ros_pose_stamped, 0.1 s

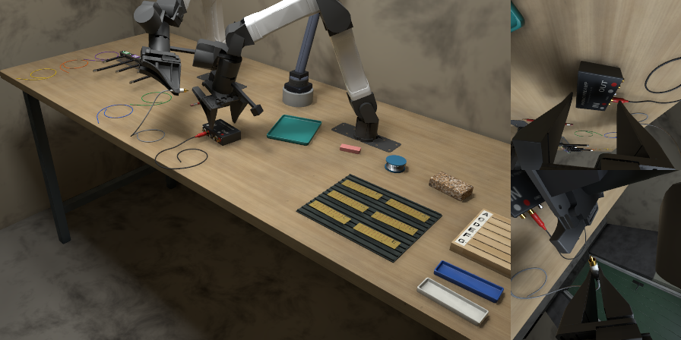R 454 -53 158, 52 60 -61, 15 64 75, 10. L 350 14 51, 0 -36 -93, 99 -14 6, 75. Camera 1233 949 685, -63 -58 -52, -68 73 1
right_pose: {position: {x: 0.4539, y: -0.0533, z: 0.1580}, orientation: {x: 0.181, y: 0.879, z: 0.385, w: 0.214}}
right_gripper: {position: 0.0096}
left_pose: {position: {x: 0.3505, y: 0.0139, z: 0.0508}, orientation: {x: 0.746, y: 0.641, z: -0.118, w: 0.140}}
left_gripper: {position: 0.0750}

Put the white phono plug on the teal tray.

right_pose: {position: {x: 0.4495, y: -0.0491, z: 0.1563}, orientation: {x: 0.178, y: 0.882, z: 0.384, w: 0.208}}
right_gripper: {position: 0.0000}
left_pose: {position: {x: 0.3622, y: 0.0340, z: 0.0758}, orientation: {x: 0.730, y: 0.658, z: -0.105, w: 0.153}}
